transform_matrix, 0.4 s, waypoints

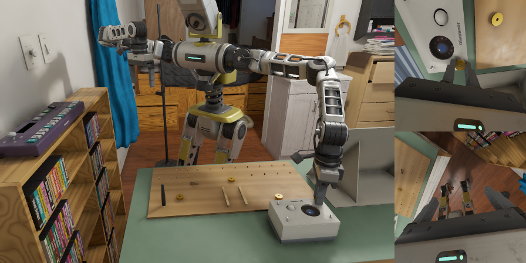R 320 -118 327, 0 0 -100, 0 -100 0, 110. L 305 636 82, 0 0 -100, -92 -39 0, 23. Base. Camera 1013 748 569, -71 -58 -40, -63 78 0
right matrix: 1.000 0.000 0.000 0.320 0.000 -1.000 0.000 -0.118 0.000 0.000 -1.000 0.327; gripper: 0.110
left matrix: 0.390 -0.921 0.002 0.305 -0.921 -0.390 0.001 0.636 0.000 -0.002 -1.000 0.082; gripper: 0.023
base: 0.000 0.000 0.000

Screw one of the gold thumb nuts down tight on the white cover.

left matrix: -0.509 -0.861 0.002 0.305 -0.861 0.509 -0.001 0.636 0.000 -0.002 -1.000 0.082; gripper: 0.021
